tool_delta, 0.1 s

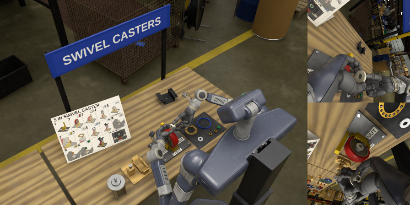R 109 1259 1034, -78 0 -63, 12 98 -14, 17, tips 15 31 124, 24 62 125, 6 64 125, -10 43 56, -22 42 51. L 90 1260 1019, 78 -1 63, 55 -47 -70, 34, tips 15 -22 124, 24 -70 125, 6 -71 125, -10 -40 61, -21 -40 56. Base. Camera 1472, -1 72 70, 100 1 0

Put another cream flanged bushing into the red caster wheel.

R500500500500500500507t500496500i500503500m500503500r500500500l500500500 L500500500500500500485t501490498i499505499m500506498r500500497l500500498 B500500500
